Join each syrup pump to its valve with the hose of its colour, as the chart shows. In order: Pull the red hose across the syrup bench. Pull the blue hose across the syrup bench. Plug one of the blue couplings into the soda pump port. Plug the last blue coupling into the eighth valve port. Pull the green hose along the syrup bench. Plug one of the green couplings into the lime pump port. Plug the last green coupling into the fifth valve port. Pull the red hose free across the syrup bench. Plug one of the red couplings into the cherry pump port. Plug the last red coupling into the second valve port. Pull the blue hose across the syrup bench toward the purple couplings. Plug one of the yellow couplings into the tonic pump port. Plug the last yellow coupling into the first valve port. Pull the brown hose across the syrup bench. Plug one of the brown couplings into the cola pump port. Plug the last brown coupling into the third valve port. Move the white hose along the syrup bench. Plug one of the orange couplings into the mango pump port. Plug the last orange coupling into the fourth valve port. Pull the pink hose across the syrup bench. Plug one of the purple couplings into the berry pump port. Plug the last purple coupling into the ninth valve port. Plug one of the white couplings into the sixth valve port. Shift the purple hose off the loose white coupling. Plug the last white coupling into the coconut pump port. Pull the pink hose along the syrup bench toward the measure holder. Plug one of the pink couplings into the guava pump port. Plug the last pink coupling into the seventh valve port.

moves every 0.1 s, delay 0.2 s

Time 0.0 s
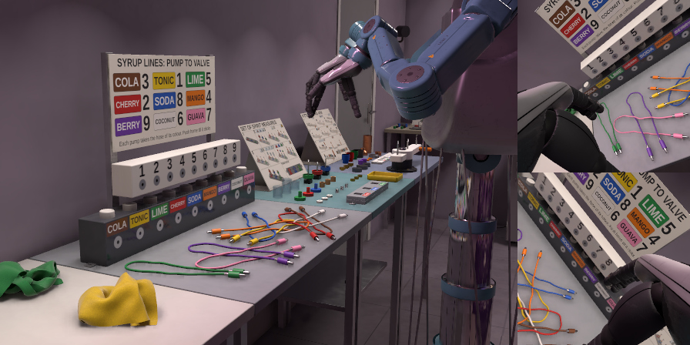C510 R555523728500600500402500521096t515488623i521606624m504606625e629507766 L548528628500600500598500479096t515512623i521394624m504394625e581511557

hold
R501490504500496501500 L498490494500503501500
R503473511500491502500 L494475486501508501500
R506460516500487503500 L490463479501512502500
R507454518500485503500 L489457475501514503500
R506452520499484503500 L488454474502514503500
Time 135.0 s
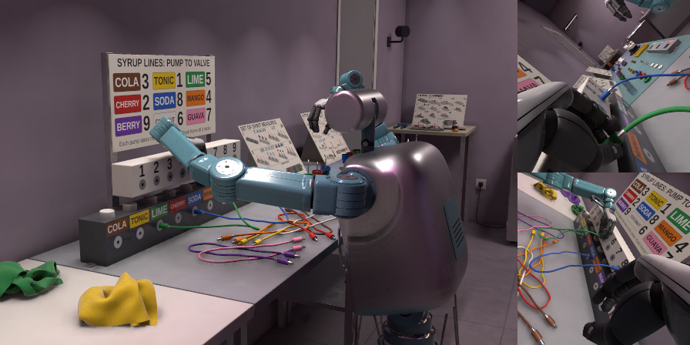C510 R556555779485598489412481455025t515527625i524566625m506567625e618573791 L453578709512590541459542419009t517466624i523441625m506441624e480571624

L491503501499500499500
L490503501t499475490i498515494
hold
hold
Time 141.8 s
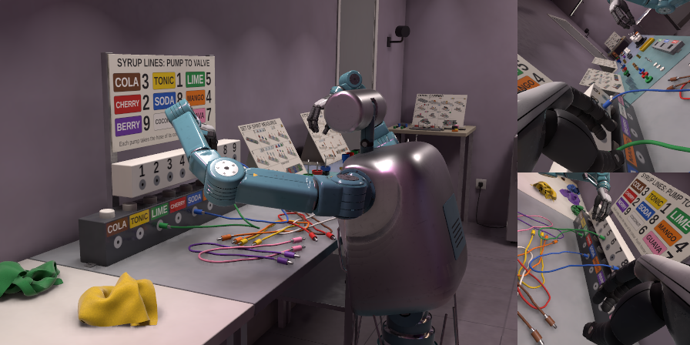C510 R556555780485598489413481455025t515527625i524566625m506567625e619573791 L463566687504593537472537411025t515473624i524433626m506434625e480568597

L506493448495490498500
L506493448494490498500e517494459
L506493448495490498500
L507492448495490498500
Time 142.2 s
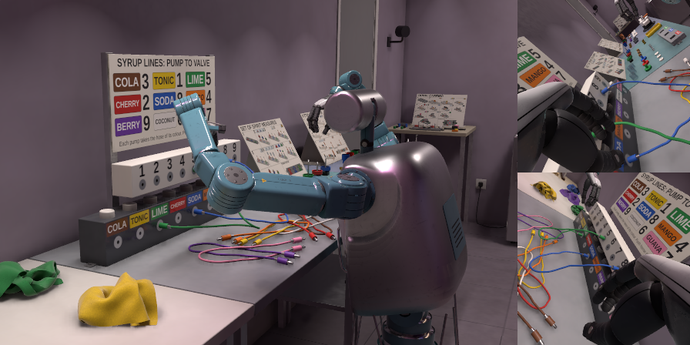C510 R556555780485598489412481455025t515527625i524566625m506567625e619572791 L465563665501595531487531406024t515473624i524434626m506434625e486567578

L507492449495491497500
L507492449495491497500
L507492448496491498500
L507492448496492498500
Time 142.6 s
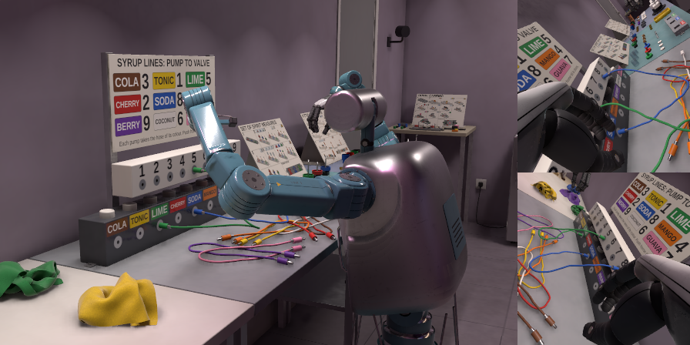C510 R556555780485598489412481455025t515527625i524566625m506567625e619572791 L468559642500597525502525403024t515473624i524434626m506434625e494567563

L507493449496493498500
L506493454497494498500
L505494461498495498500
L503496477
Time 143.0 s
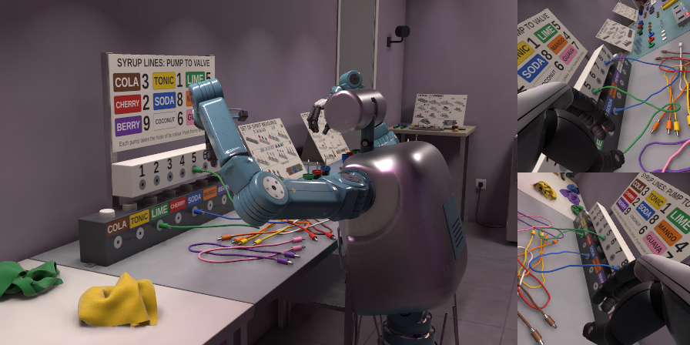C510 R556555780485598489412481455025t515527625i524566625m506567625e619572791 L471556621500598520514520403024t515473624i524434626m506434625e503568554

hold
hold
hold
hold
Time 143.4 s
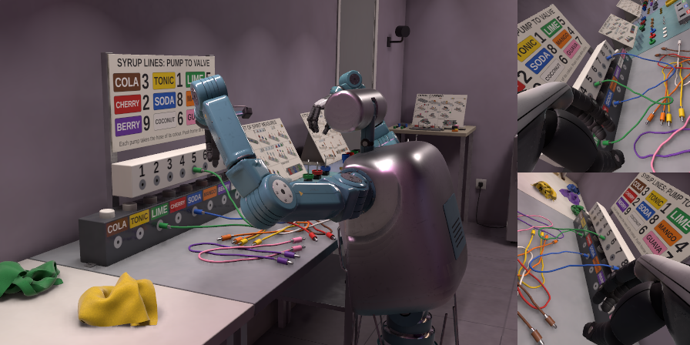C510 R556555780485598489412481455025t515527625i524566625m506567625e619572791 L472555615501598520516519403024t515473624i524434626m506434625e505568552

Rt500496501i500506502m500496498
Rt500484502i498519503m499484486
Rt500471501i495530501m499479470
Rt500467498i495531497m500483459
Rt500476496i494520496m501493466
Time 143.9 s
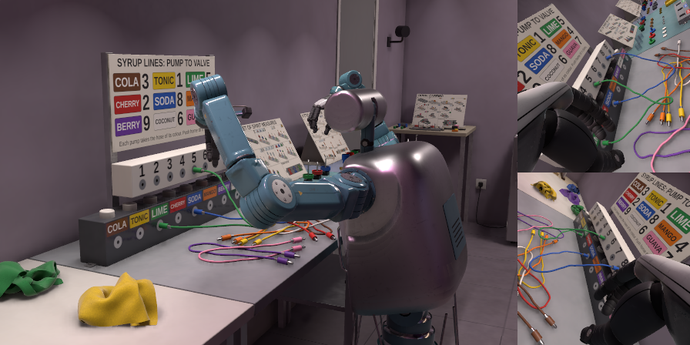C510 R556555780485598489412481455041t515512627i522586628m505551610e619572791 L472555615501598519516519403024t515473624i524434626m506434625e505568552

Ri496509497m501498483
Rm500499494
Rm500500497
hold
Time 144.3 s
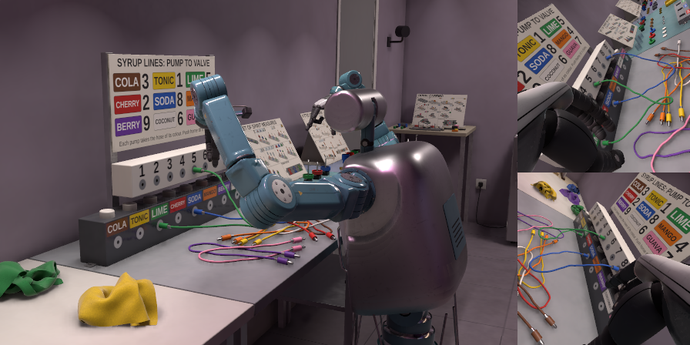C510 R556555780485598489412481455071t515488623i516605624m506543577e619572791 L472555615501598519516519403024t515473624i524434626m506434625e505568552

R499502499t500507501i499497501 L501501502t500499501i500504500m500503500
R492512492500501499500t500513501i499492501 L507508512499501500500t500497501i500506500m500505500
R485523485501502499500t500514500i500488501 L514516525499503501500t500496500i500506500m500505500
R479531480502503499500t500512495i500489500 L518521536499504501500t500494500i500506500m500505500
R476535476503504499500t500512488i500488491 L519523542499505501500t500494500i500505500m500505500
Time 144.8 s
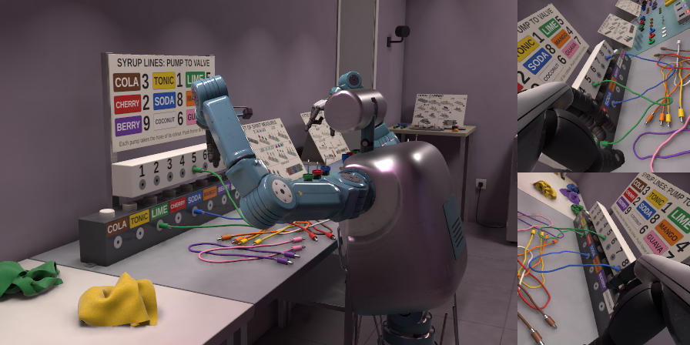C510 R553559777485598489412482456059t515498624i515599625m506544575e621574791 L474558618501598519515518403019t516471625i524438626m506437625e505569552

R474538475503505499500t500512484i500487485 L519524545499506501500m500505500e490500508
R474538474503506498500t501510487i501489484 L518525546498507501500t500497500m500501500e487497511
R474538475503506498500t501511493i501490491 L519525545498507501500t500493498i499504499m500504499
R474538475503506498500t501510497i501490496 L520525544499508501500t499497500i500501500m500501500
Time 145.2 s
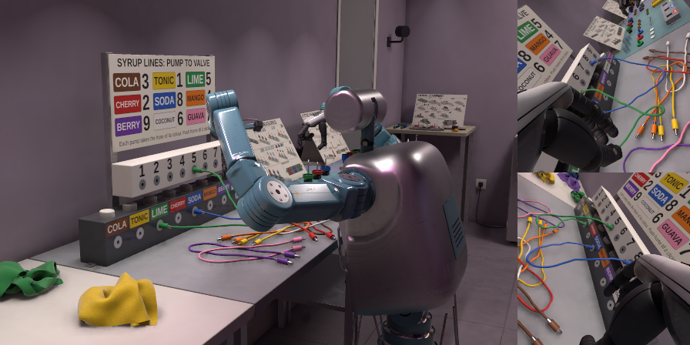C510 R543574768487599495409486461033t516514611i515581614m506544575e623577790 L482568636500599516507516402007t516465625i524444626m506443626e501569555

R474538474503506498500t501511499i501491499 L522525543499508501500t500495499i500502499m500503499
R474537474503507498500t501508500 L524525543498508502500t500501500i500498500m500499500
R474537474503507498500i501495500 L526525542498508502500t500501500e480498528
R474537475504506498500t501503500i501495500 L528524540499508502500e482496530
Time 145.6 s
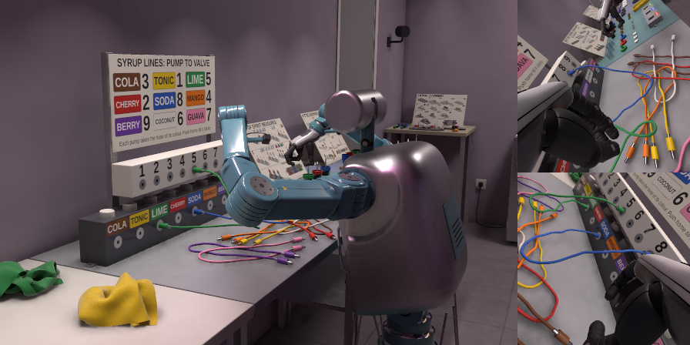C510 R533590757491600500405492469015t517526606i517569608m506544575e613581792 L491578655500599513495513401000t515460624i524446625m506445625e493569565

R475535476504506498500t500498500 L530524538499508502500e482498533
R478532478503505498500t500499500 L531524537499508502500e483497538
R484528483502504498500t500498499 L533524537499508502500
R489523489502504499500t500505498i501494498m500500498 L534523536499507502500
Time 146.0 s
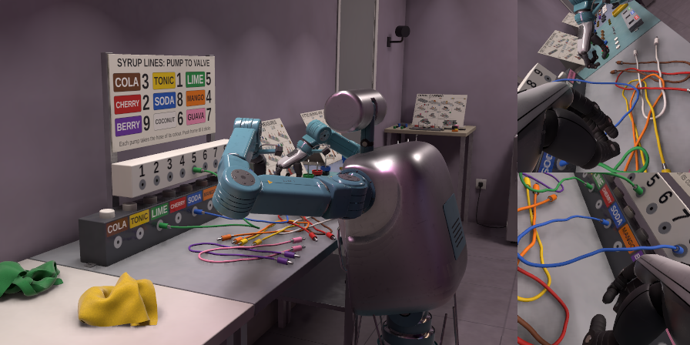C510 R522605746495600506402497478010t518529607i518564608m506543575e598588791 L503589672499600510483509402003t515462624i523444625m506444625e485568579

R494513494t500501500i500499500m500500499 L536523535499507502500
Rt500505498i500496498m500500498 L536523534499508502500
Rt500499501i499503501m500500501 L537523533499508502500
Rt500499501 L536523531499508502500e499500551
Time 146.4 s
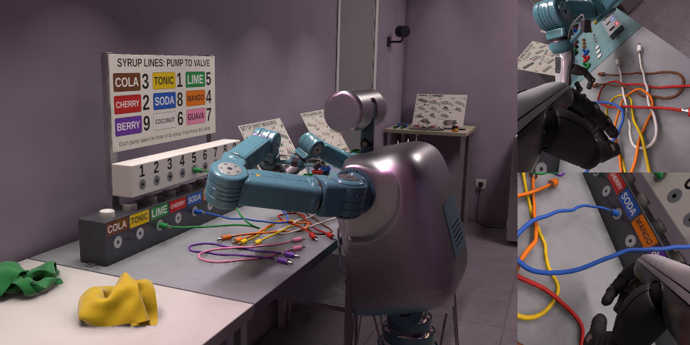C510 R518613742497600509402499482006t518531606i518561607m506543573e593591789 L518599687497600507472506404003t515462624i523444625m506444625e479567600

L534522529499507502500
L530521525499507502500
L525520519500506502500
L518518514500505501500
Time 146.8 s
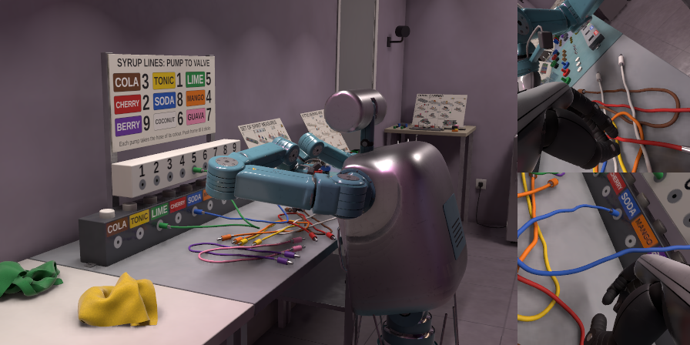C510 R518613742497600509402498482008t518531606i518563608m506543574e593591789 L533609700494600505461503408003t515462624i523444625m506444625e480568621

R500500500 L509511507500504501500
hold
L500500500
L500500500
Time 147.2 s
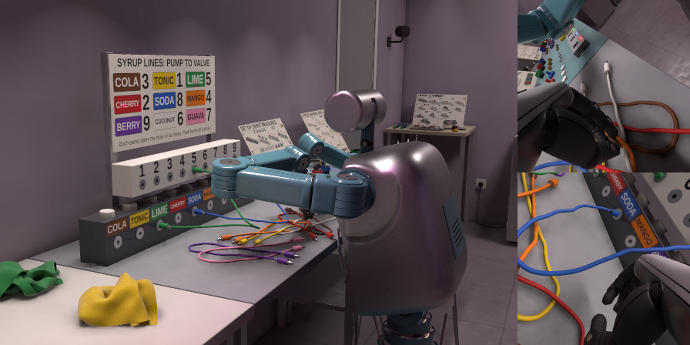C510 R518613742497600509402498482008t518531606i518564608m506543574e593591789 L539615705493600505455501411003t515462624i523444625m506444625e481570628

hold
L499503500
L499505500
L500506500
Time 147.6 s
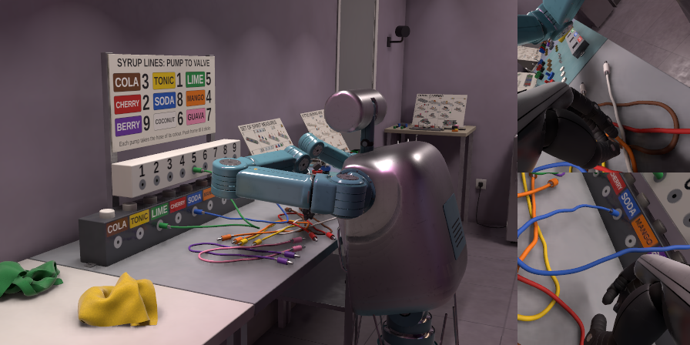C510 R518613742497600509402498482008t518531606i518564608m506543574e593591789 L539615705493600505455502411003t515462624i523444625m506444625e481571628

L500505500
L500505500
L500506500500499499500
L500506500
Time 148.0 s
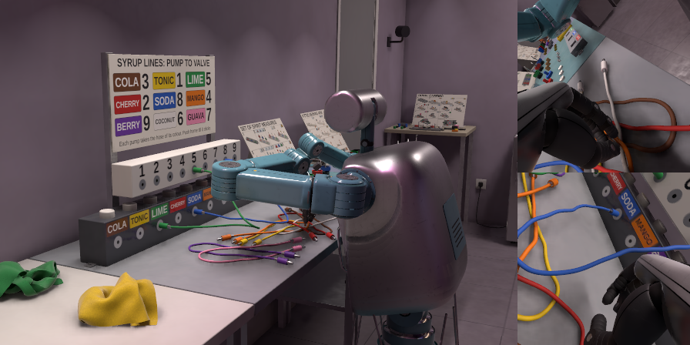C510 R518613742497600509402498482008t518531606i518564608m506543574e593591789 L539618705493600505455502411003t515462624i523444625m506444625e481572628

L500506500500500500500
L500506500
L500505500
L500505500
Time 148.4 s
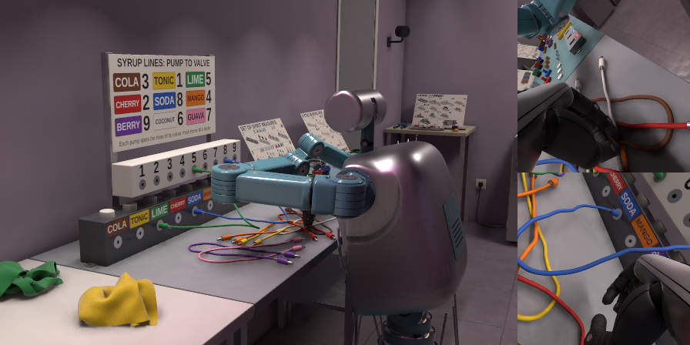C510 R518613742497600509402498482008t518531606i518564608m506543574e593591789 L539620705493600505455502411003t515462624i523444625m506444625e481574628

L500506499
L500507499i501500500
L499499500
hold
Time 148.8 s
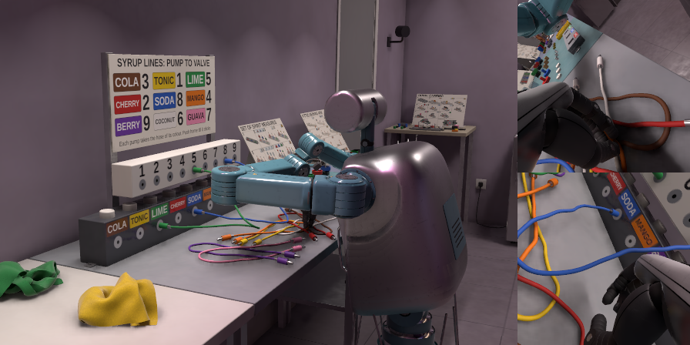C510 R518613742497600509402498482008t518531606i518564608m506543574e593591789 L539622705493600506455502411003t515462624i524444625m506444625e481575628

Lt500501501
Li500500501
Lt500502501
hold
